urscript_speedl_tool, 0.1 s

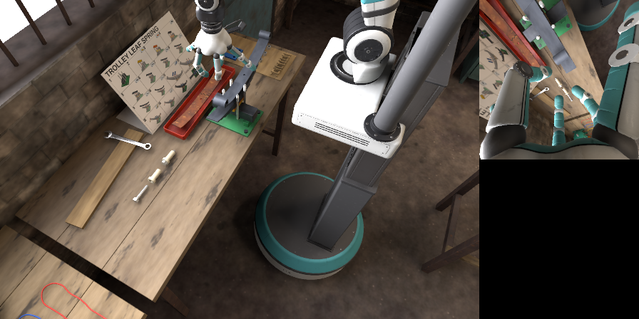R -79 718 791, 0 100 0, -40 0 -92, 49, tips 0 -32 147, 113 -37 129, 19 26 147, -19 27 147, -113 -37 129. Base. Camera 1923, 0 85 53, 100 0 0

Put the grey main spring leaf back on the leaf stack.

speedl(in_tool([-0.004, 0.002, 0.085, 0.00, 0.00, 0.00]), a=5)
rq_move(176)
set_thumb([0.000, 0.000, 0.000])
set_index([0.000, 0.000, 0.000])
set_middle([0.000, 0.000, 0.000])
set_ring([0.000, 0.000, 0.000])
set_little([0.000, 0.000, 0.000])
set_base([0.000, 0.000, 0.00])
